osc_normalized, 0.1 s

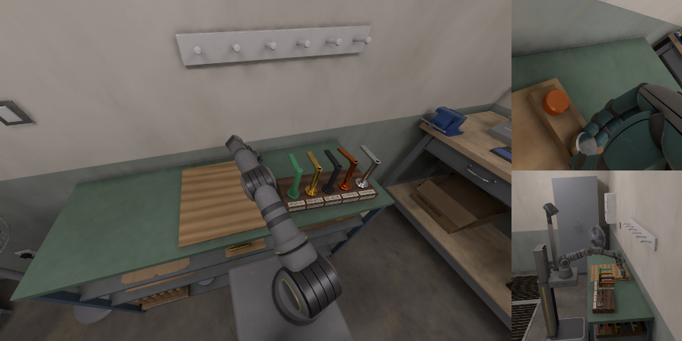R 647 -26 34, 0 0 -100, 24 -97 0, 21, tips 13 20 104, 18 55 106, 3 52 106. Base. Camera 17 138 688, 65 -18 -73, -26 -97 0

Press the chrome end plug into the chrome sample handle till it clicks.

[0.000, 0.000, 0.000, 0.000, 0.000, 0.000, 0.89, 0.006, 0.056, -0.015, 0.000, -0.038, -0.016, 0.000, -0.006, -0.010, 0.000, 0.000, 0.000]
